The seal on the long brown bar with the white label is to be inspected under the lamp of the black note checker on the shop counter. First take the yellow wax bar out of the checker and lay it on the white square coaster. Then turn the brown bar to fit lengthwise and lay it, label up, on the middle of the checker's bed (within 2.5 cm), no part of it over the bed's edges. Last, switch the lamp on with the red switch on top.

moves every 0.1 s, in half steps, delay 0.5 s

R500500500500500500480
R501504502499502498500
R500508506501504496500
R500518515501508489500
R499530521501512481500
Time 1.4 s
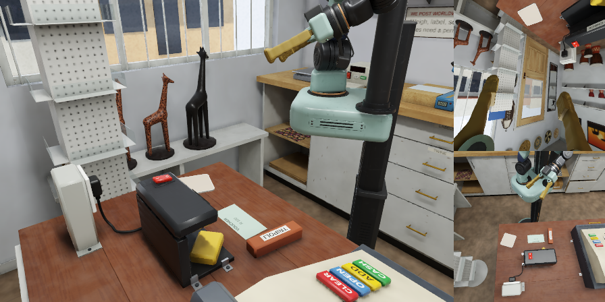C525 R529523430417550526463487408100e577477462

R503542528499518473500
R508550531497522466500
R515556531494526460500
R520558528488528456500
R524556520484530457500
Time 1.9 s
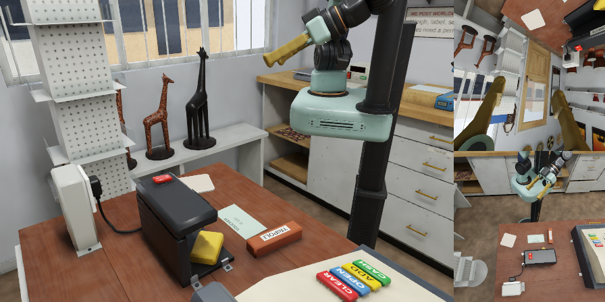C525 R529526432421554530459490409080e577477462

R527550509480530458500
R529544499475528459500
R528538488471528462500
R523530477468528467500
R518524468465530470500
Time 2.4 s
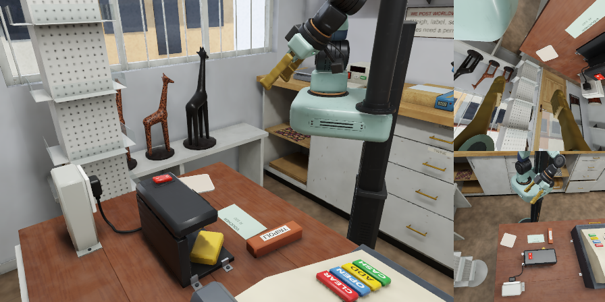C525 R532540439452578540439503421080e573477462

R510516458462530473500
R502510452460528475500
R492504446457528480500
R483498443457530485500
R470490442457532487500
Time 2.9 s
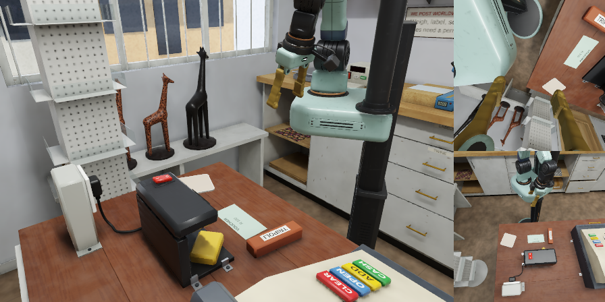C525 R539551436492596526422510438080e569477462

R460486442456532489500
R447482442457534493500
R436480445458536497500
R423478450458536499500
R412478457459538501500
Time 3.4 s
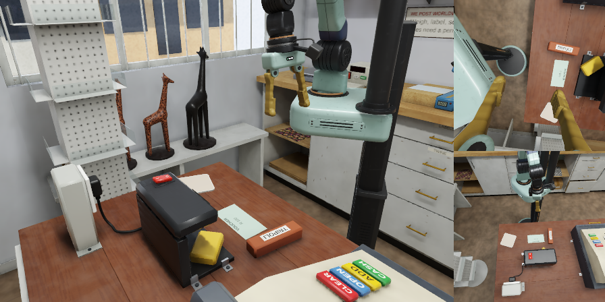C525 R537552423513598488409507458080e564478464

R406480465462538504500
R405484476466538505500
R413490486472534503500
R428494492480528503500
R449498495486520504500
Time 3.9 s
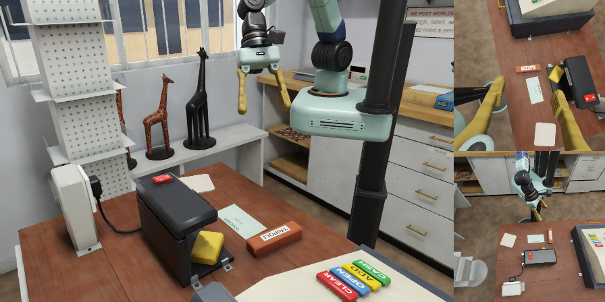C525 R521547408508585448401502487080e558480464

R468500498490512503500
R484500500
R496500499498502501500
R502500499500502500500
R502500499
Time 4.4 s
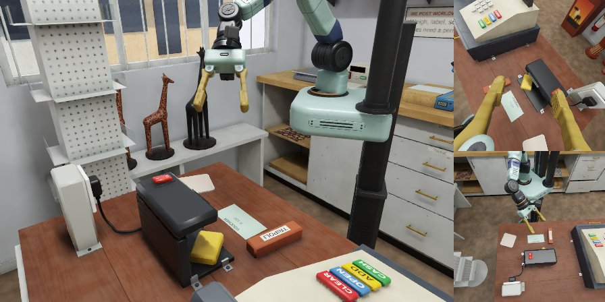C525 R498544403488569429401500517080e549484464

hold
R500504500
R500510500e500510500
R500520500e500522500
R500530500e500532500
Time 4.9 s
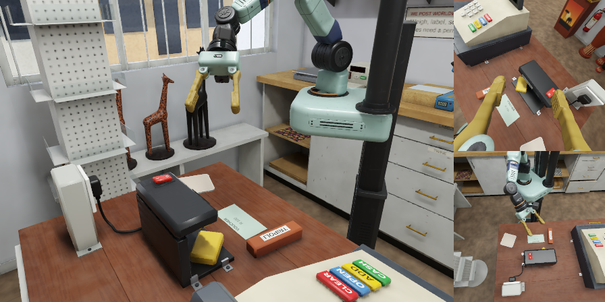C525 R495545403484567427402500521080e547485464

R500538500e500538500
R501548502e498544501
R501554502e498546499
R500550500e498544499
R500542500e500542500
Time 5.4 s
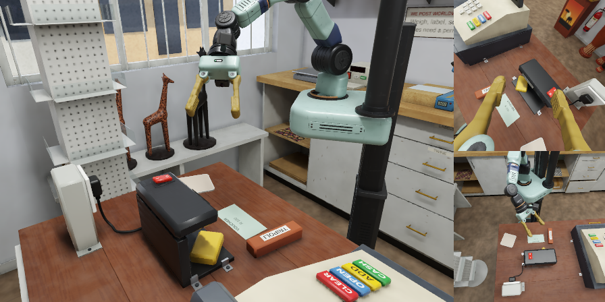C525 R495548403484567427402500521080e547487464

R502542501e500542500
R502540501e500542500
R500540500e500542500
R500540500e500542500
R500542500e500542500
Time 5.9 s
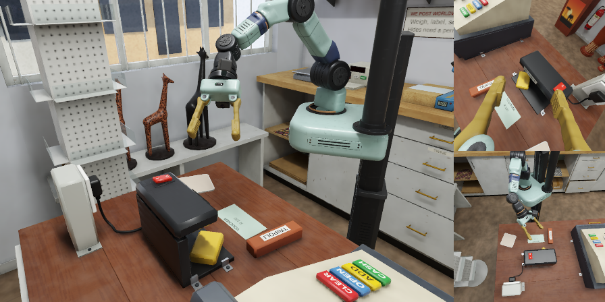C525 R495561403484567427402500521080e547498464

R501540502e500542500
R501542502e500542500
R500540500e500542500
R500542500e500542500
R500542500e500542500
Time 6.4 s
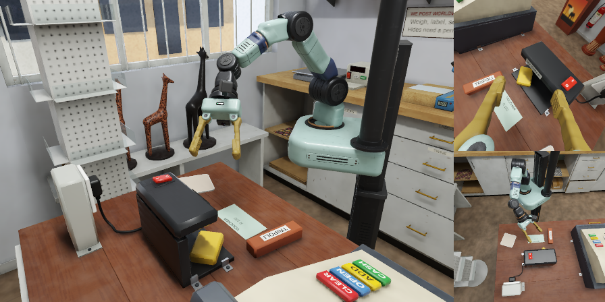C525 R495572403484567427402500521080e547509464

R501542502e500542500
R501540502e500542500
R500540500e500542500
R500540500e500542500
R500544500e500542500
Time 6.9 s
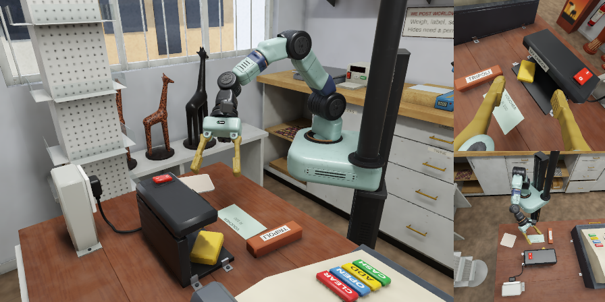C525 R495583403484567427402500521080e547521464

R500542500e500542500
R500538500e500542500
R501530502e504540501
R501520502e504530501
R500510500
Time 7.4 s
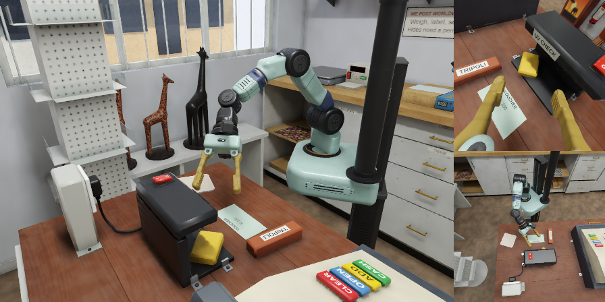C525 R495594403484567427402500521080e547532464

hold
hold
hold
R500504492
R496508478
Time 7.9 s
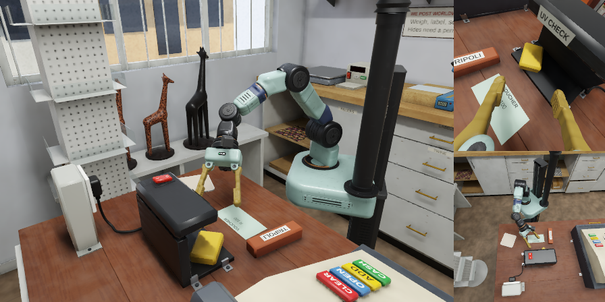C525 R495602403484567427402500521080e548542464

R493514458
R491520444
R490522439
R488522441
R489520451
R492518463
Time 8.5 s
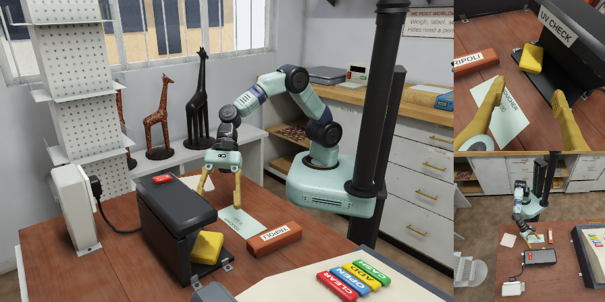C525 R495603400484567427402500521080e546544461

R496512476
R498508486
R498504494
R499502498500498500500
hold
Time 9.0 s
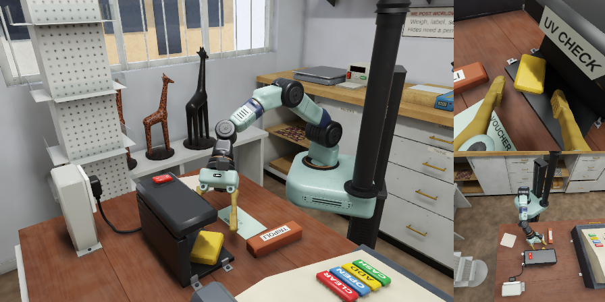C525 R492608386485567428402500521080e542551454

hold
R501500502500500500463
hold
hold
hold
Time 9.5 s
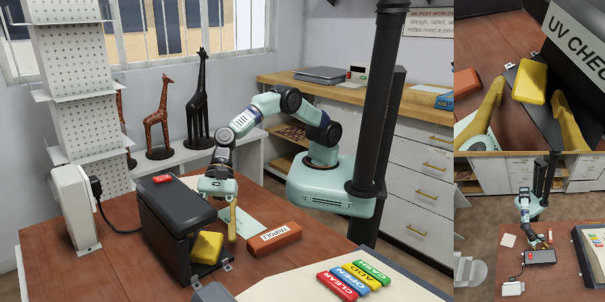C525 R492611382485567427402500521080e540554452

hold
hold
R500498500
R499488504
R501476512
R506470538498502501500
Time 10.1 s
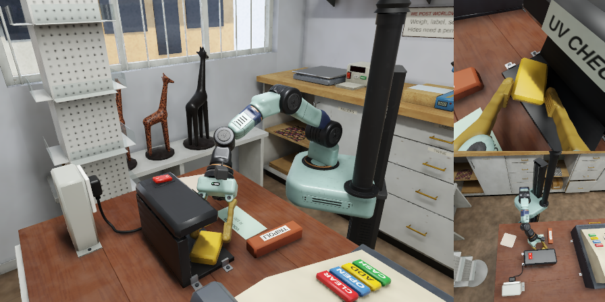C525 R492611382485567427402500520054e540554452

R511472563
R502480586500506500500
R491490600502510499500
R483498608502514499500
R480504611502516499500
R478506611502518499500
